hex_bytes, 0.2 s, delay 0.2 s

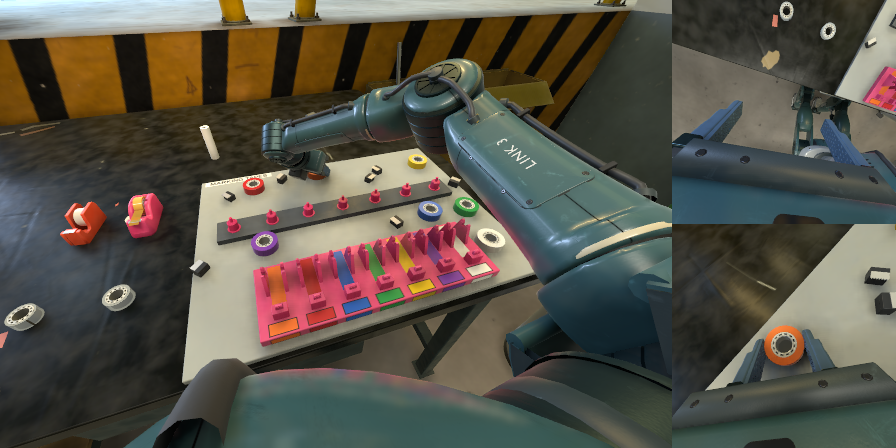R -53 381 595, 28 71 65, 92 0 -39, 51. L -409 102 35, 0 100 0, 93 0 37, 110. Base. Head -22 45. Camera 414, 0 70 71, 100 0 0

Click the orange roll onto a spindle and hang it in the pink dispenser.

7217E26119307AE6B6A10800800800800800800000800800800800800
